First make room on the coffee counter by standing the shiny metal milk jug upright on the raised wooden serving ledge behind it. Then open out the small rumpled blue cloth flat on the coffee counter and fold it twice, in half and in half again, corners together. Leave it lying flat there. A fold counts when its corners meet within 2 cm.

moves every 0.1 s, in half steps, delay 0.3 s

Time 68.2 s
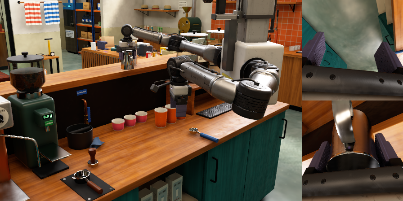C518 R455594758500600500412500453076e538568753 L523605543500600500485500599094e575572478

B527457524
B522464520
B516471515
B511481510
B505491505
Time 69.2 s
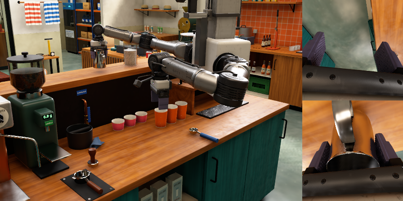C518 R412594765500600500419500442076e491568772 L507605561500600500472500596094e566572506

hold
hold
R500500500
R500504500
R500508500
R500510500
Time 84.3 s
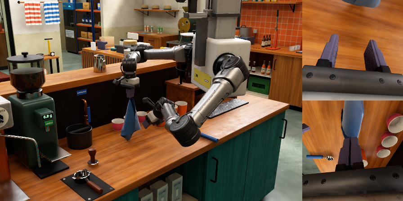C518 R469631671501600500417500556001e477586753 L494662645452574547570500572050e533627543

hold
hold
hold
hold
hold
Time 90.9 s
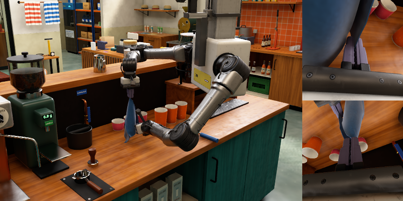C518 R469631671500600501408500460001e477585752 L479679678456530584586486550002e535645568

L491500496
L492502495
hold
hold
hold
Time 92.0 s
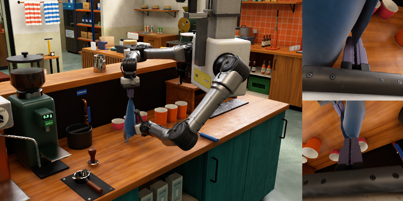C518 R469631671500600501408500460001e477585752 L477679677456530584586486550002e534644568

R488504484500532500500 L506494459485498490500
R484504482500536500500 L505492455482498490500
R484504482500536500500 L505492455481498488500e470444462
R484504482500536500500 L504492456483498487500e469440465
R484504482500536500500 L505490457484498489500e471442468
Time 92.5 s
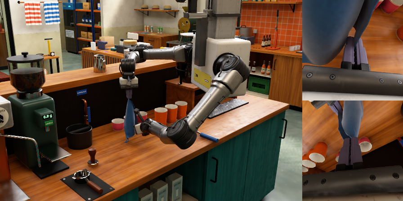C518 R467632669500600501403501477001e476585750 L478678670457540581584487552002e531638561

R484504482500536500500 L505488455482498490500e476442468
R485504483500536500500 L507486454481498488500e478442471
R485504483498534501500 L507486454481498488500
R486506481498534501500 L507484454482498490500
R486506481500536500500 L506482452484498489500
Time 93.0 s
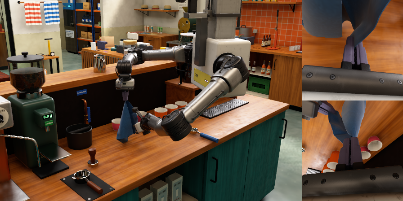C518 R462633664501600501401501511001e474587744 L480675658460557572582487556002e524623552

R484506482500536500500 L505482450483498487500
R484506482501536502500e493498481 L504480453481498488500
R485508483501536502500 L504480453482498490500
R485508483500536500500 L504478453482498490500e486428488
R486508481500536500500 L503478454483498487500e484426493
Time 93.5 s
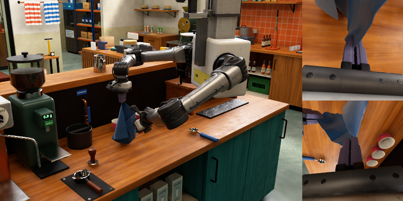C518 R458634659501600500410501543001e472589739 L481671645466572560579488560002e520607544

R484506482500536500500 L499476456481498488500
R484506482500536500500 L500476458481498488500
R485508483500536500500 L501474460482498490500
R484510482500534500500 L498474459484498489500
R484508482498534501500 L497474460483498487500
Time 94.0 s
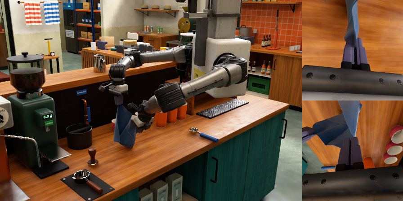C518 R454637654500600500429500571001e470590734 L482665632473584546577490563002e517589541

R485508483498536501500 L495474461481498488500
R485508483500536500500 L493476462482498490500
R486510481500536500500 L493476462482498490500e499454505
R486510481500536500500e495500477 L494476464481498488500
R484510482500536500500e496500479 L492476467481498488500
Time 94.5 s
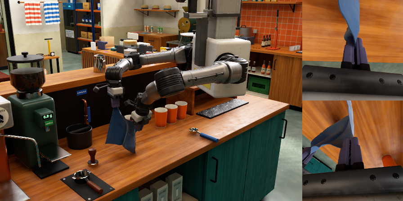C518 R450639649500600500456501590001e469592729 L482658621481593531575493566002e516574540

R482508483501536502500 L490478468482498490500
R487510482501536502500 L489478467482498490500
R487510482500536500500 L489478467482498490500
R485510483500534500500 L489478470484498489500
R486508485498528501500 L492482475485498490500
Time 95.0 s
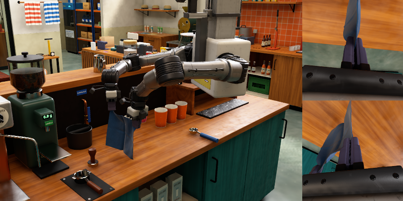C518 R446641645500600500486500599001e468593723 L480652613490598516574496568002e516564542

R491504489498520501500 L494486483489498493500
R497502495500512500500 L498494492
hold
hold
hold
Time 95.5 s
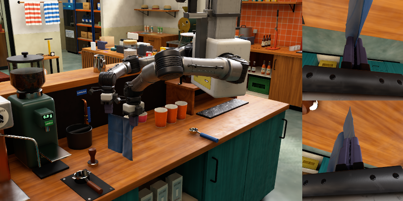C518 R442644640500600499517501599001e468595718 L477646604500600501572500569002e515559544

R498500501
hold
hold
hold
hold
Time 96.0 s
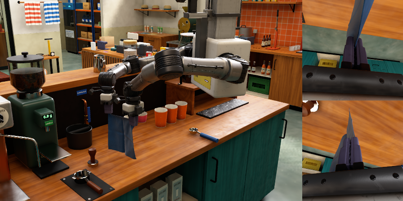C518 R442644640500600500519500598001e468596717 L477646604500600500572500569002e515559544

hold
hold
hold
hold
hold
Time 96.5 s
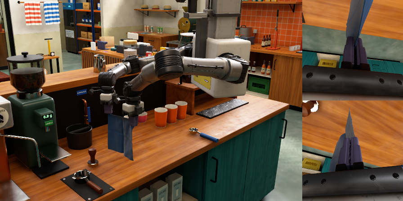C518 R442644640500600500519500598001e468596717 L477646604500600500572500569002e515559544

hold
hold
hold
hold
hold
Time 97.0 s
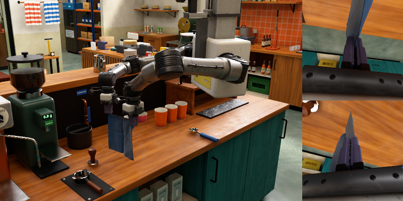C518 R442644640500600500519500598001e468596717 L477646604500600500572500569002e515559544

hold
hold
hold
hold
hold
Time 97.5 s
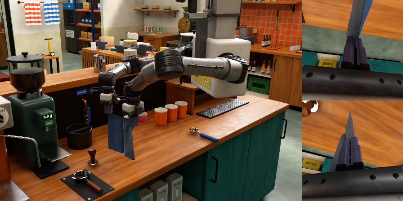C518 R442644640500600500519500598001e468596717 L477646604500600500572500569002e515559544

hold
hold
R506510506 L505510504498500501500
R514522512498498501500 L514522512
R527540526499496503500 L527540526497500502500
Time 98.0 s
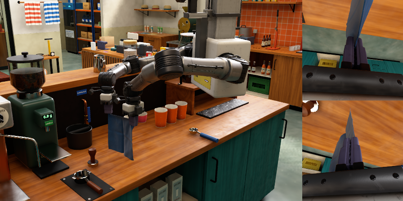C518 R442644640500600500519500598001e468596717 L477646604500600500572500569002e515559544

R538554535498494504500 L536556537e476524531
R545566543498494504500 L543564544498500504500e473528537
R548570548498494504500 L547568546496500505500e473542537
R548570548498494504500 L547566546e481568523
R548568548497494502500e514516531 L547566546498500504500e483576526
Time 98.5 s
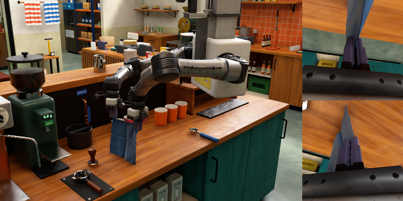C518 R449653646498600498516502599001e470600724 L483656610498600498572503569002e512563548

R551568549497494502500e527526552 L547566546498500504500
R549566550496496505500 L546564545498500504500
R552568551498496504500 L549564545497500502500
R550568547497494502500 L549566545495500503500
R548566548497494502500 L547564546496500505500e498580543
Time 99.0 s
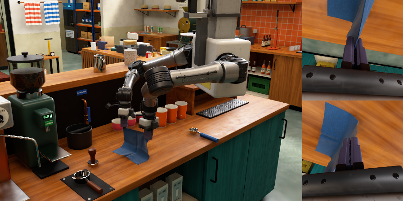C518 R462672659495600495510505599001e476607738 L496674623495600495572507569002e506579558

R549568550498494504500 L547564546498500504500e509592534
R548564548498496504500 L548560544498500504500
R547560546498496504500 L544556541498500504500
R542546542499496503500 L539544542
R539532537498496501500e522504529 L539532537498500501500e514552534
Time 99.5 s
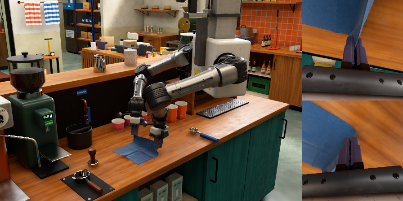C518 R476691672492599493505508600001e486616751 L509692635492599492572511569002e505599569

R529520529 L531520528e519552519
R521514523498498501521 L522514522498500501520e515538510
R511506510 L511506510
hold
R501500502
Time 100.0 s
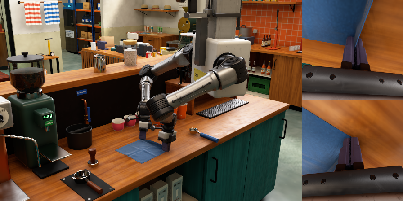C518 R486700682491599491502510600001e494619759 L519701645490599491572514569002e508614579

hold
L506504506
hold
hold
L505502504
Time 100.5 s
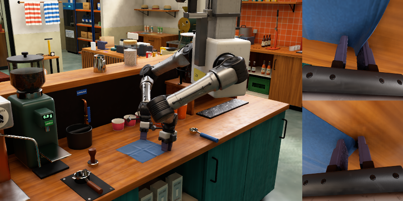C518 R487701683490599490501510599022e495619760 L519701645490599490571515569021e509616580

R501492502 L505496504500500500503
R501482502500500500505 L504484502500500500505
R500468500 L500470500
R502460499502500499517 L499460498502500499517
R504462500505500497500 L502462496504500495500
R507468500509500492527 L505468497506500491517
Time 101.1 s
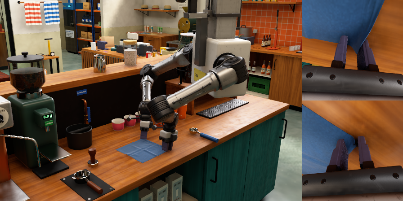C518 R487699683490599490501510599022e495618761 L520700646489599490571515569022e509616580

R510472501510500489500 L507470496510500489500
R510472501508500490517 L507472496510500489512
R508476502509500492500 L507476496508500490500
R505480501508500493500 L506480499508500493500e498484485
R504488500
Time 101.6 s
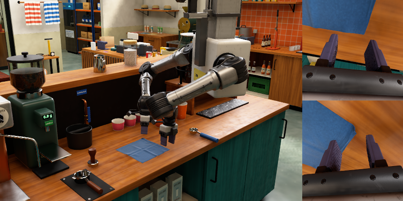C518 R488690683494600495502505600048e493614761 L521691645494600494572509569052e508611574

hold
hold
hold
R499504498500508500497e497498495 L499502503500500500497
R501508497500518500491 L500506504
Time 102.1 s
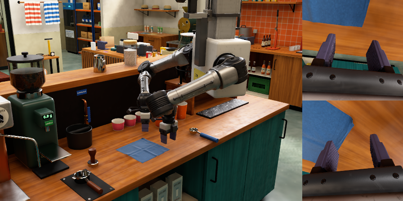C518 R490685683500600500502500600060e491613761 L522686644500600500572500569060e507608571

R501512497500526500500 L500510507
R502516496500532500486 L499514510500498500500
R501516495500536500500 L500514512
R501516495500538500494 L500514512500498500484
R502516496500536500500 L499514510500498500500
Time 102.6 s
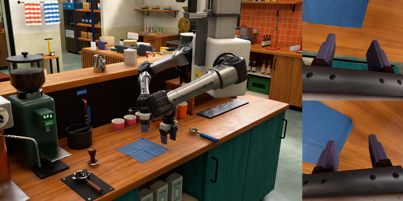C518 R490687683500600500513500599052e491614760 L522687645500600500572500569060e508609572

R504514495500536500495 L499514510500498500487
R502514496500536500500 L499512510500498500500
R502514496500536500495e504512495 L499514510500498500495
R502516496500534500500 L500514507500498500500
R501520497500530500500 L500518507
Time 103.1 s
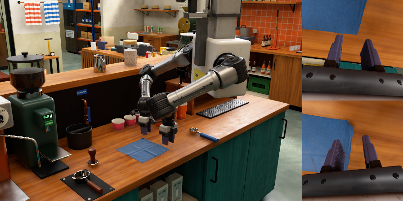C518 R491691681500600500546500589035e494619759 L522691648500600500571500571035e508612575

R501532497500518500500 L500532507
R501542497 L501542506
R502538499 L499536503
R502524499 L500524500
R498510501 L500512500
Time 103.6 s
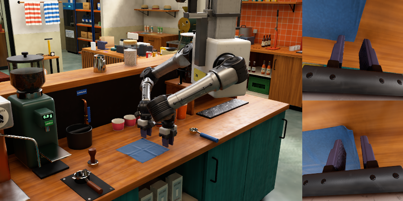C518 R491697681500600500569500573030e495623757 L522697650500600500570500572030e509616577

R501508502500500500470 L500508500500500500470
R500508500 L499508498
R499508498 L498506497
R494508494 L493506492
R494508494 L494506490
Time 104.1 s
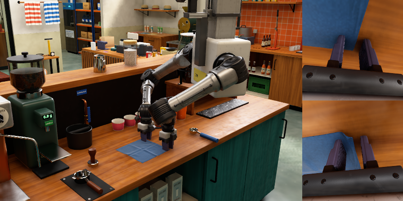C518 R491702680500600500569500572030e496626756 L522702651500600499570501572030e511619579

R497508495 L496506493
R499508498 L499508494
R499508498
hold
hold
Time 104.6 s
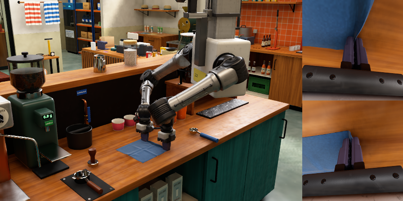C518 R489702678500600500569501572002e495626754 L520702649500600499570501572002e511618577

hold
R497500495502500499500 L495498491502498499500
R492488491503500498500 L489486486e493482485
R481466481504500495500e477484481 L480466479502500496500e491464473
R472446473506500494500e468476475 L473448474506500494500e490454460
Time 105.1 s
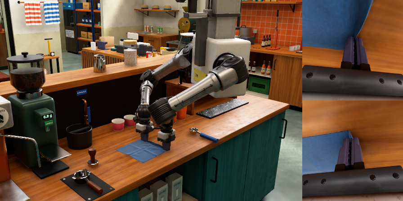C518 R489702678500600500569500572002e495626754 L520701649500600500570500572002e511618577

R464438463508500493500e465478465 L465440465508500493500
R460442457509500492500e463482455 L461442458509500492500
R450450448511500491500e460484438 L453452449510500489500
R441464442512500488500e461488423 L444466443512500488500
R437486435512500488500e465496411 L438488437513500487500
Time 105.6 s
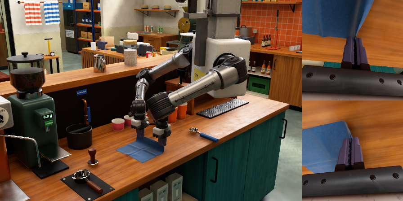C518 R482690671505600505569493572002e489623748 L513690642505600505569494572002e509609568

R437510435512500488500e473504402 L438510437514500489500
R445530444513500490500e484510404 L447528443511500491500
R453536454509500492500e493510415 L455534453509500492500
R468530470507500496500 L469530468506500494500
R480518482503500498500 L481518481503500498500
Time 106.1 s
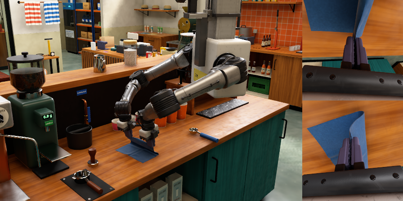C518 R466686655516597516568478570002e479621727 L497686626515598516568478570002e513601552

R490508492 L493508492502500499500
hold
hold
R501502502
hold
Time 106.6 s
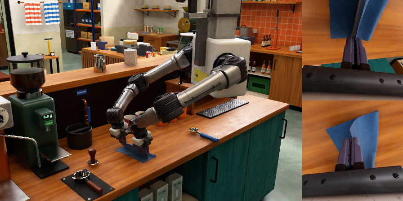C518 R459691649519596520567472569002e478622713 L491691620519596520567473569002e516604549

hold
hold
hold
R500502500
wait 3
R495508496502500499500 L496510498502500499500
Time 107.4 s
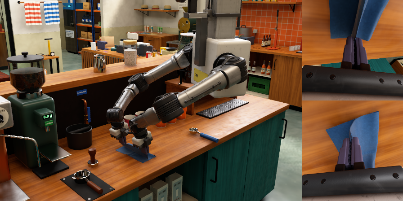C518 R459692649519596520567473569002e478623713 L491691620519596520567473569002e516604549

R492516491 L493518492
R490524483503500498500 L488526488502500496500
R486528481503498498500 L487532487502502496500
R486526481503498498500 L488530488503502498500
R490520487501500497512 L490520492503500498512
R496510493 L495512496
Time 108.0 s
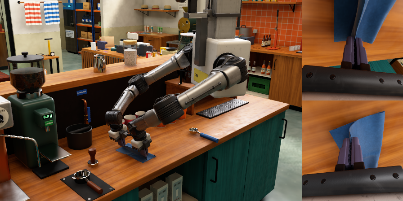C518 R458694648520596521567471569002e479624708 L490694618519596520567472569002e516607549

hold
R499500498
hold
hold
hold
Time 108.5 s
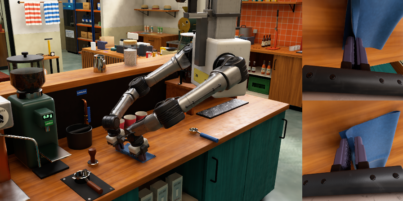C518 R456699644522595522566469569014e480625702 L488699616522595522566469568002e518611551

hold
L499500498498500501500
R493502492498500504500 L492502491496500505500
R485506486494500506500 L483506484494500506500
R479506477494500506500 L476506475495498503500
R476500475498500504504 L473498472497498502505
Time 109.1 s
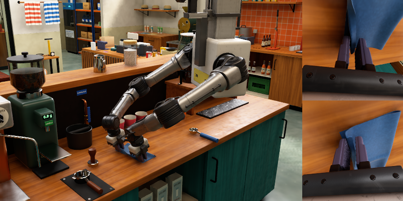C518 R455699644521595522566469569014e480625701 L487699616521595522566470568014e517610551

R479480477 L481472476
R486460485498500501512 L489450486499502503510e496462481
R492454502494500506500 L501454497497512507500
R496456516488500512517 L512468504494522509507
R502464529482500516500e485484587 L522478510491528512500
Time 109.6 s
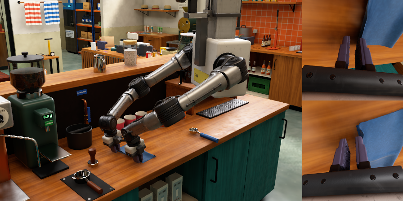C518 R450697638518596519567474570015e480624696 L482696610518597519567474570018e517609549

R503470536479502520513 L524482509490532515506
R505474539481502519500 L524484509490532515500
R508476537484500512517 L525486511490532515506
R509482539491500505500 L524488509490532515500
R508484537498500501513 L524488509491532512507e487476510
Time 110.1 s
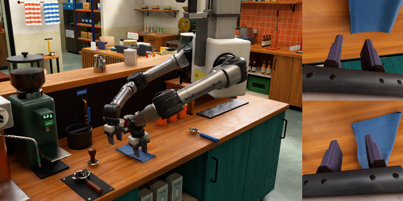C518 R450687643506600507569491572045e477620713 L486689611511599510582485556036e515600547

R507486531 L529488508494534509500
R505488523 L532486511498536504507
R503494512 L535488511500538500500
L535490511500536500504
L529492508500530500500
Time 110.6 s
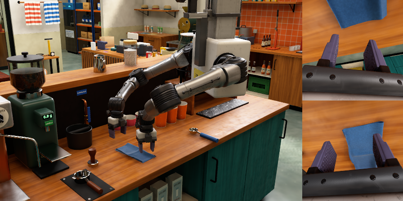C518 R452682654500600500570500572070e478618728 L493685614500600500597500525053e513594548

L520494506500522500500
R500500500 L511498503499512498500
hold
L500500500500500500500
hold
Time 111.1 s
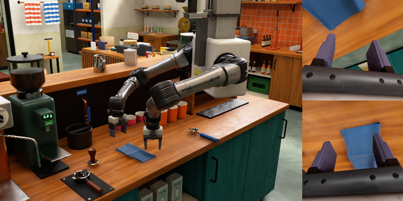C518 R452681655500600500570500572070e478617730 L501683616500600500600500498060e512591549

hold
R501496509 L497504502500508500500
R504488521 L494510506500518500496
R508478540 L491514508500526500500
R513470556 L489518509500534500493
R516464565 L487518510500538500500e493510516
